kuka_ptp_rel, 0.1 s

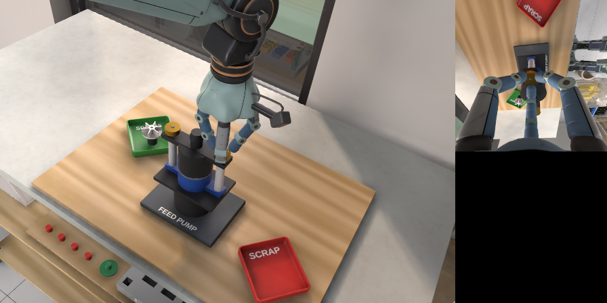R joints 28 15 90 6 64 -166, 437 -223 209, 1 -1 -100, -73 69 -1, 18, tips 0 -17 147, 14 8 147, -15 9 146. Torso joints 166. Camera -19 -392 689, 67 24 -71, 41 -91 9

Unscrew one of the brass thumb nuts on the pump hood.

GRIP(21.2)
SET_thumb({thumb_x 0.0, thumb_y -0.9, thumb_z 0.0})
SET_index({index_x 1.6, index_y 0.3, index_z -0.2})
